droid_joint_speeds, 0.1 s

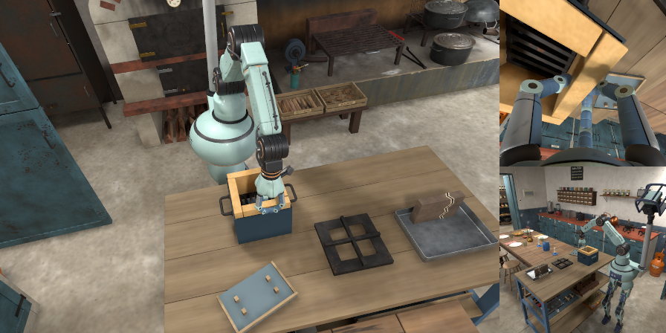R joints 84 39 89 -2 49 6, 20 -573 163, -11 -5 -99, 2 -100 5, 20, tips 0 -27 146, 6 12 140, -6 12 140. Torso joints 307. Base. Camera -92 -1233 1006, 7 72 -69, 98 -18 -8

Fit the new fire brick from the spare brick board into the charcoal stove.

[0.00, -0.01, 0.01, 0.00, -0.01, 0.00, 0.83, 0.000, -0.031, 0.001, 0.021, 0.016, 0.001, -0.021, 0.017, 0.001, 0.000, 0.000, 0.000, 0.00]
